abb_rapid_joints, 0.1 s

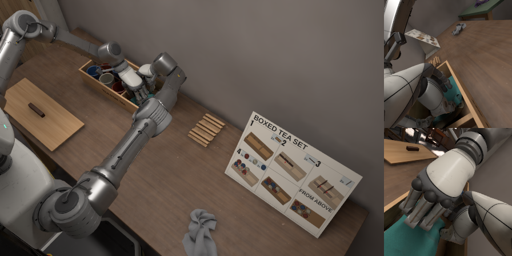R joints 90 9 -122 31 -4 51 97, 725 141 76, 0 2 -100, -1 100 2, 31, tips 15 27 134, 25 74 135, 7 75 135, -12 75 131. L joints 95 50 -130 84 -1 35 75, 644 140 76, 0 -2 -100, -1 100 -2, 32, tips 15 -27 134, 25 -75 136, 6 -75 136, -11 -75 131. Torso joints 698. Base. Camera 31 -696 1300, 43 36 -83, 62 -79 -2
T_ROB_R: MoveAbsJ [89.9,8.7,-121.7,31.5,-4.5,51.4,96.5], vmax, fine, tool0;
T_ROB_R: g_MoveTo 31.2;
T_ROB_R: Set_thumb [14.7,27.1,134.1];
T_ROB_R: Set_index [24.7,74.4,135.4];
T_ROB_R: Set_middle [6.5,74.5,135.5];
T_ROB_R: Set_ring [-11.6,74.9,131.3];
T_ROB_L: MoveAbsJ [95.3,50.3,-129.8,83.9,-1.3,35.2,75.1], vmax, fine, tool0;
T_ROB_L: g_MoveTo 31.9;
T_ROB_L: Set_thumb [14.6,-26.7,134.2];
T_ROB_L: Set_index [24.8,-74.8,135.6];
T_ROB_L: Set_middle [6.4,-74.9,135.5];
T_ROB_L: Set_ring [-11.1,-75.4,131.2];
Set_torso [698.0];
Set_base [0.0,0.0,0.0];

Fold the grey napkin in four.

T_ROB_R: MoveAbsJ [91.1,9.3,-121.4,32.5,-4.7,51.5,97.4], vmax, fine, tool0;
T_ROB_R: g_MoveTo 30.9;
T_ROB_R: Set_thumb [14.3,26.9,134.0];
T_ROB_R: Set_index [24.7,74.5,135.3];
T_ROB_R: Set_middle [6.5,74.6,135.4];
T_ROB_R: Set_ring [-11.6,75.0,131.3];
T_ROB_L: MoveAbsJ [96.7,51.0,-130.1,84.4,-1.5,36.0,75.9], vmax, fine, tool0;
T_ROB_L: g_MoveTo 32.0;
T_ROB_L: Set_thumb [14.4,-27.1,134.1];
T_ROB_L: Set_index [24.8,-74.9,135.6];
T_ROB_L: Set_middle [6.3,-75.2,135.5];
T_ROB_L: Set_ring [-11.1,-75.5,131.2];
